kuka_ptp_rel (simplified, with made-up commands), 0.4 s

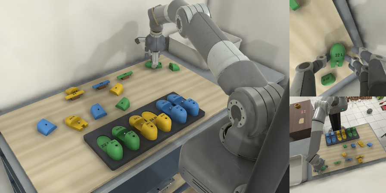R joints 21 72 -7 42 -12 63 -7, 805 -336 47, 19 -13 -97, 80 -56 23, 42, tips 0 -34 176, 30 48 178, 0 31 179, -30 48 178. Torso joints 769. Base. Camera -168 576 781, 60 -54 -59, -64 -76 3

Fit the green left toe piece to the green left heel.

PTP_REL {A1 -0.91, A2 -5.86, A3 0.46, A4 11.82, A5 1.60, A6 -7.12, A7 2.41}
GRIP(27.2)
SET_thumb({thumb_x 0.0, thumb_y -4.6, thumb_z 0.6})
SET_middle({middle_x 0.0, middle_y 5.0, middle_z 0.3})
